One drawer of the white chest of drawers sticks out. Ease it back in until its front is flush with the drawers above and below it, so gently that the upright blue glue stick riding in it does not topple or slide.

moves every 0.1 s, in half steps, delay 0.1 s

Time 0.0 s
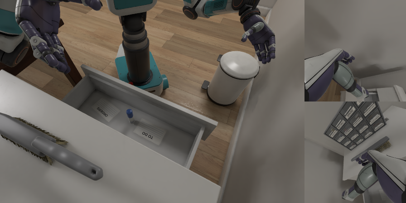C558 R471539302584521449445543428093t515490622i521603619m504605623r487605619l472601598e390578344 L591593356453510413416464541093t515510622i521397619m504395623r487394619l472399598e557619473

hold
L492504500500502498500
L482510501499506494500
L467518500497510488500
L453526502498514484500
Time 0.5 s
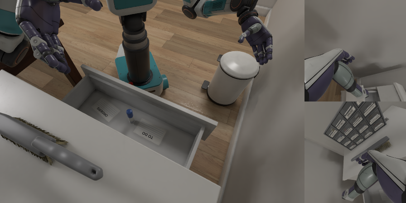C558 R471540302584521449445543428093t515490622i521603619m504605623r487605619l472601598e390578344 L588595356450511414416467544093t515510622i521397619m504395623r487394619l472399598e557619474

L438534501497518480500
L428540500496522476500
L423542499494522475500
L424542501494522475500
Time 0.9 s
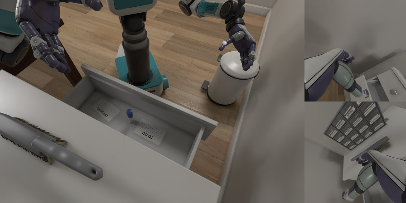C558 R471540302583521449445543428093t515490622i521603619m504605623r487605619l472601598e390578344 L574603356441518421419482556093t515510622i521397619m504395623r487394619l472398598e552617479

L422542501496524474500
L422542501496524474500
L421544499496524474500
L423544499496524474500
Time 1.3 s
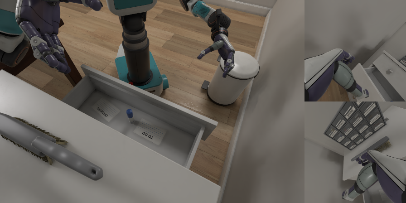C558 R471540302584521449445543428093t515490622i521603619m504605623r487605619l472601598e390578344 L557613357433527431428500570093t515510622i521397619m504395623r487394619l472398598e552614485

L424542501496524474500
L422542501496522474500
L421542499496522474500
L421542499496524474500
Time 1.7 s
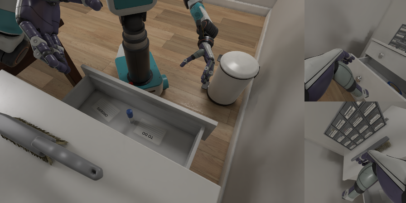C558 R471540302584521449445543428093t515490622i521603619m504605623r487605619l472601598e390578344 L539623357429539442443515581093t515510622i521397619m504395623r487394619l472398598e555612486

L421542499496524474500
L421540499496524474500
L421540499496522474500
L422542501496522474500
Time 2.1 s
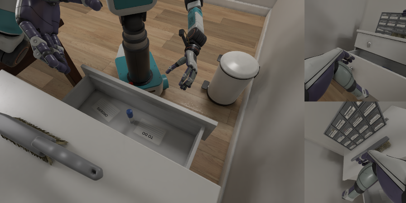C558 R471540302583521449445543428093t515490622i521603619m504605623r487605619l472601598e390578344 L522633357428552453462528588093t515510622i521397619m504395623r487394619l472398598e557614482

L426540500496522476500
L434534500497520478500
L445528502498516482500
L455522501498512486500
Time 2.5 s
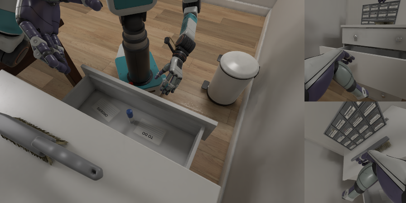C558 R471540302583521449445543428093t515490622i521603619m504605623r487605619l472601598e390578344 L507642357432562462481535592093t515510622i521397619m504395623r487394619l472398598e555618477

R500498502 L469516500499510490500
L479510499499506494500
L490504501499504496500
L496500501
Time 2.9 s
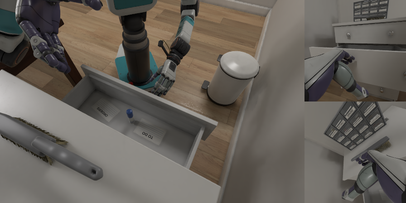C558 R471539302584521449445543428093t515490622i521603619m504605623r487605619l472601598e390578344 L500645357434567466490537592093t515510622i521397619m504395623r487394619l472398598e552620474

hold
hold
L497500495
L493500489
L493498487
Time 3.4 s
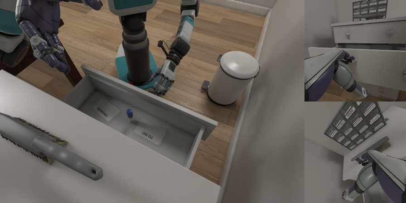C558 R471539302584521449445543428093t515490622i521603619m504605623r487605619l472601598e390578344 L500645357434567466490537592093t515510622i521397619m504395623r487394619l472398598e552620474

L493498487
L492500485
L492500485
L492498484
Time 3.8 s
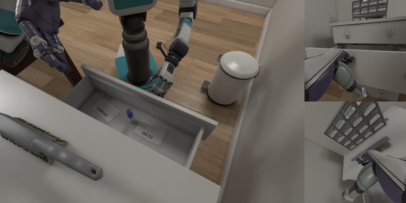C558 R471539302584521449445543428093t515490622i521603619m504605623r487605619l472601598e390578344 L498645353434567466490537592093t515510622i521397619m504395623r487394619l472398598e549623470

L489498480
L485500473
L481500468m500498500
L478500462i500498499m500497499e464518464
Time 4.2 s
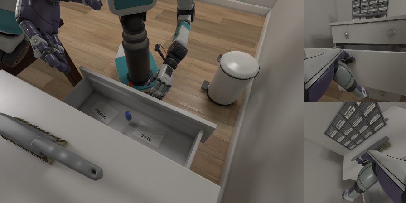C558 R471539302583521449445543428093t515490622i521603619m504605623r487605619l472601598e390578344 L496645350434567466490537592093t515510622i521398619m504397623r487394619l472398598e546625467

L475500457
L473500451i500497499
L472500447m501497500e480516445
L472500447i501497499e497512439
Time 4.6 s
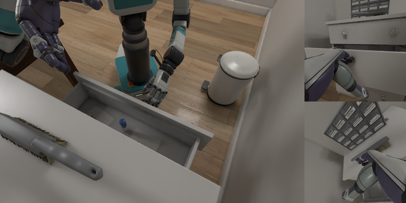C558 R471539302583521449445543428093t515490622i521603619m504605623r487605619l472601598e390578344 L491645341434567466490537592093t515510622i521397619m504396623r487394619l472398598e539628459

L472498447e505510439
L472498447m500497499e494508442
L470498448e491506440
L470498448e495502439
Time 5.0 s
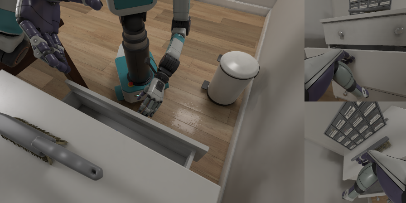C558 R471539302583521449445543428093t515490622i521603619m504605623r487605619l472601598e390578344 L486645329434567466490537592093t515510622i521397619m505396623r487394619l472398598e538631446

L472498447e488502443
L472498447m500497500
L473500449
L473500451
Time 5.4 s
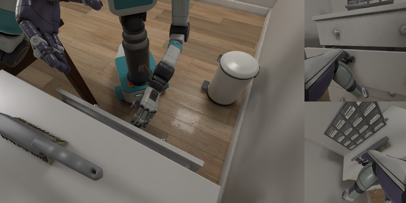C558 R471539302583521449445543428093t515490622i521603619m504605623r487605619l472601598e390578344 L479645317434567466490537592093t515510622i521397619m504395623r487394619l472398598e534631431

L474500453i500498499
L477500456
L478500462m499496499
L481500468
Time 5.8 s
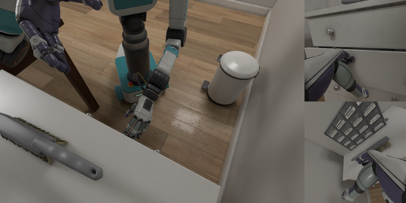C558 R471539302583521449445543428093t515490622i521603619m504605623r487605619l472601598e390578344 L474645308434567466490537592093t515510622i522396619m504395623r487394619l472398598e530630423

L484498471
L488498476m500497499
L491498482i500499500e502494477
L492500485i501500500e510494481
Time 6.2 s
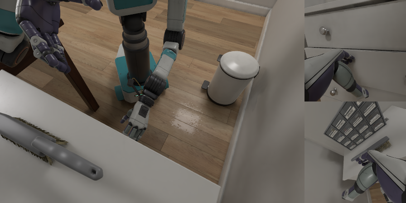C558 R471539302583521449445543428093t515490622i521603619m504605623r487605619l472601598e390578344 L470645301434567466490537592093t515510622i521395619m504394623r487394619l472398598e528628416

L495500489i500501500e508494483
L496500491m500499500e507496486
L496498491m500502500e509496485
L496500493m500503501e509496487
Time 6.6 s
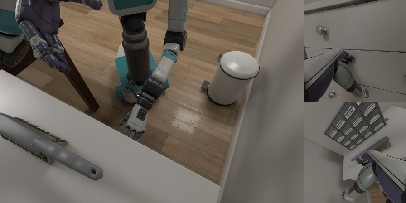C558 R471539302584521449445543428093t515490622i521603619m504605623r487605619l472601598e390578344 L469645299434567466490537592093t515510622i521396619m504392622r487394619l472398598e529628413

L494500493e507494488
Li500501501
L495502497i500500501
Li500499500
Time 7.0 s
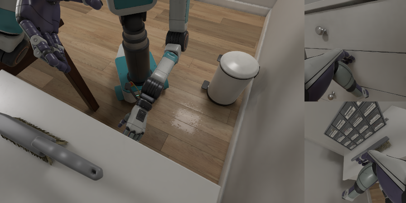C558 R471539302584521449445543428093t515490622i521603619m504605623r487605619l472601598e390578344 L469645297434567465490538592093t515510622i521398619m503397623r487394619l472398598e530627412

Li500497499m501497499
L496502501m501496499
L503502512
L511498526i500496499m501496500
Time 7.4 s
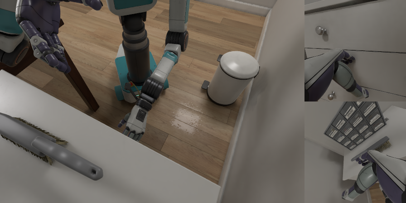C558 R471539302584521449445543428093t515490622i521603619m504605623r487605619l472601598e390578344 L469645298434567465489538592093t515510622i521397619m504396623r487394619l472398598e530627412

L524492546i500499500m500499500
L532488560m500501500
L539480573i500501500
L542472578
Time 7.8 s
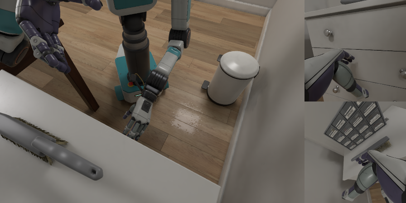C558 R471539302584521449445543428093t515490622i521603619m504605623r487605619l472601598e390578344 L476643311434567466490537592093t515510622i521396619m504394623r487394619l472398598e536630424

L539468573
L532468562
L524474546
L514484530
